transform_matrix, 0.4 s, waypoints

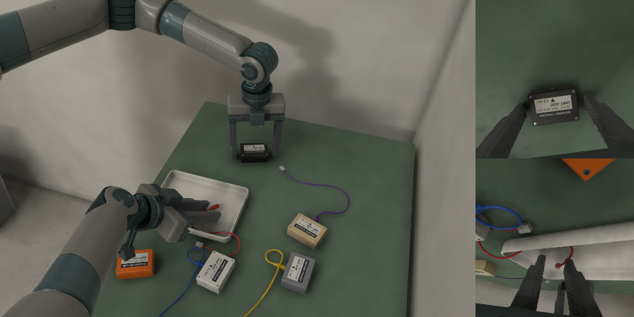R 510 396 26, 38 67 -64, -87 50 0, 30. L 549 617 20, 0 1 -100, 93 36 0, 92. Camera 756 -126 758, -23 67 -70, 95 32 0
right matrix: -0.321 -0.866 0.384 0.510 -0.554 0.501 0.666 0.396 -0.768 0.001 -0.640 0.026; gripper: 0.030
left matrix: -0.357 0.934 -0.001 0.549 0.934 0.357 0.005 0.617 0.005 0.001 -1.000 0.020; gripper: 0.092

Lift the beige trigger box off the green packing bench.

right matrix: -0.321 -0.865 0.385 0.510 -0.554 0.501 0.665 0.394 -0.768 0.001 -0.640 0.032
left matrix: -0.358 0.934 0.001 0.550 0.934 0.358 0.005 0.617 0.005 0.002 -1.000 0.026
